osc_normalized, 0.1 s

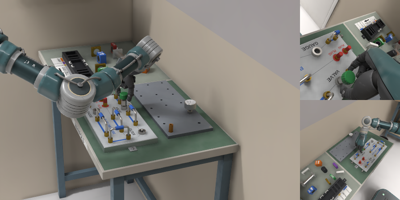R 540 -111 63, 0 -1 -100, -33 94 -1, 23, tips 15 21 124, 15 73 126, 6 44 74, -10 40 66, -21 39 59. Base. Camera 8 -1581 840, 35 82 -45, 92 -38 2

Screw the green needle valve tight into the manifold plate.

[0.000, 0.000, 0.000, 0.002, 0.003, 0.217, 0.66, 0.000, 0.031, 0.000, 0.000, -0.025, 0.000, 0.000, 0.000, 0.000, 0.000, 0.000, 0.000, 0.000, 0.000, 0.000, 0.000, 0.000, 0.000]
